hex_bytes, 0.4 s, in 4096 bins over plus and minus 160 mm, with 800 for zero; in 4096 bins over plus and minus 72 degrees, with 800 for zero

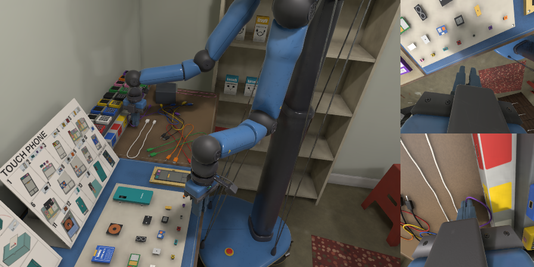R -245 763 1200, 0 100 0, -97 0 23, 2. L 52 679 613, 0 100 0, 65 0 76, 13. Base. Camera 792, 4 55 83, 100 -8 0

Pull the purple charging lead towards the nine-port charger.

800800804800800800C40800800800800800800DC3800800800
